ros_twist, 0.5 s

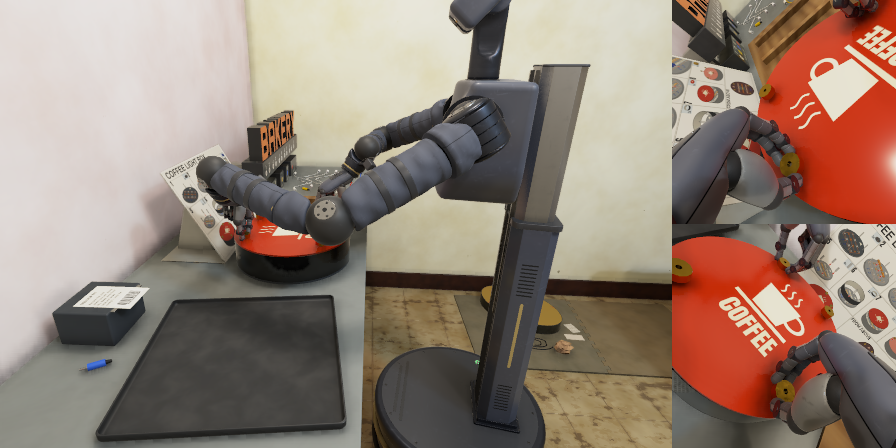R 425 -5 98, 1 2 -100, 90 44 1, 16, tips 12 31 124, 24 58 124, 7 66 125, -10 43 56, -22 42 51. L 618 183 98, 0 -2 -100, -16 99 -2, 18, tips 18 -30 124, 23 -65 125, 6 -60 124, -10 -43 56, -22 -42 51. Base. Camera 135 1036 504, 24 -90 -37, -97 -26 0

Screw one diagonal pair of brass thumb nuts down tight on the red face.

right_twist: {linear: {x: 0.001, y: -0.002, z: 0.000}, angular: {x: 0.01, y: 0.00, z: -0.56}}
right_gripper: {position: 0.018}
right_thumb: {thumb_x: -0.013, thumb_y: -0.048, thumb_z: 0.017}
right_index: {index_x: 0.004, index_y: 0.020, index_z: 0.006}
right_middle: {middle_x: 0.004, middle_y: 0.036, middle_z: 0.014}
right_ring: {ring_x: 0.000, ring_y: 0.000, ring_z: 0.000}
right_little: {little_x: 0.000, little_y: 0.000, little_z: 0.000}
left_twist: {linear: {x: -0.002, y: 0.000, z: 0.002}, angular: {x: -0.01, y: 0.00, z: -0.54}}
left_gripper: {position: 0.020}
left_thumb: {thumb_x: 0.004, thumb_y: 0.046, thumb_z: 0.014}
left_index: {index_x: 0.003, index_y: -0.032, index_z: 0.009}
left_middle: {middle_x: 0.000, middle_y: -0.018, middle_z: 0.006}
left_ring: {ring_x: 0.000, ring_y: 0.000, ring_z: 0.000}
left_little: {little_x: 0.000, little_y: 0.000, little_z: 0.000}
cmd_vel: {linear: {x: 0.000, y: 0.000}, angular: {z: 0.000}}
